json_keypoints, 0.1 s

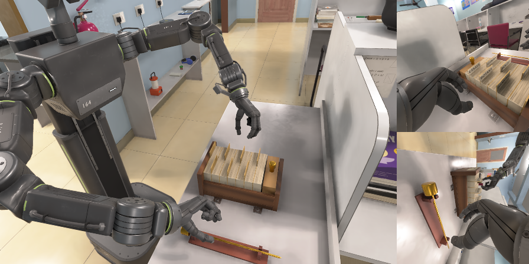R 680 -193 90, 69 18 -70, -25 97 0, 40, tips 13 13 104, 20 66 105, 5 65 105, -8 34 56, -18 33 50. L 616 142 111, 2 -43 -90, -99 14 -9, 28, tips 12 -19 104, 20 -59 105, 5 -59 106, -8 -34 55, -17 -32 50. Base. Camera 853 -455 598, -46 66 -59, 85 52 -8
{"right": {"points": [597.5, -215.0, 173.9, 687.7, -222.3, 89.5, 672.5, -164.4, 89.5], "thumb": [12.8, 13.0, 104.1], "index": [20.2, 65.5, 105.0], "middle": [5.1, 65.5, 105.3], "ring": [-7.9, 34.1, 55.7], "little": [-17.7, 33.0, 50.1]}, "left": {"points": [614.2, 192.8, 219.7, 593.0, 144.9, 109.2, 639.8, 138.3, 113.3], "thumb": [12.3, -19.1, 104.3], "index": [19.7, -59.2, 104.9], "middle": [5.0, -59.3, 105.6], "ring": [-8.0, -34.0, 55.0], "little": [-17.5, -32.5, 50.0]}, "base": [0.0, 0.0, 0.000]}

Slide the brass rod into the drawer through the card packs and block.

{"right": {"points": [597.9, -214.7, 173.9, 687.9, -221.9, 89.4, 672.7, -163.9, 89.4], "thumb": [12.9, 12.9, 104.1], "middle": [5.0, 65.5, 105.2], "little": [-17.2, 33.1, 49.6]}, "left": {"points": [614.8, 192.9, 219.3, 593.5, 145.0, 108.7, 640.4, 138.4, 112.8], "thumb": [12.4, -18.4, 104.2], "index": [19.7, -58.8, 104.9], "middle": [5.0, -59.4, 105.6], "ring": [-8.1, -33.9, 54.7], "little": [-18.1, -32.5, 49.3]}, "base": [-51.2, -6.3, 0.001]}
